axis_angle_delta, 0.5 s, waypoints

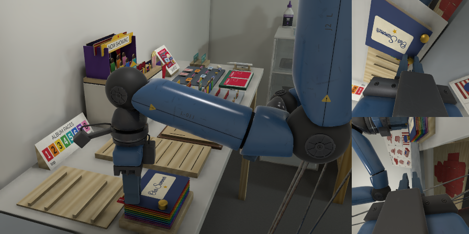R 202 71 109, -3 98 -18, 10 -17 -98, 13. L 349 310 80, 0 0 -100, -54 84 0, 17. Base. Camera -43 731 509, 51 -75 -42, -82 -57 0

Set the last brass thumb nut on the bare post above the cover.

right position: 0.0 0.0 0.0
left position: 0.0 0.0 0.0; rotation: 0.00 0.01 1.00 6.0; gripper: 3.2
base: 0.0 0.0 0.0
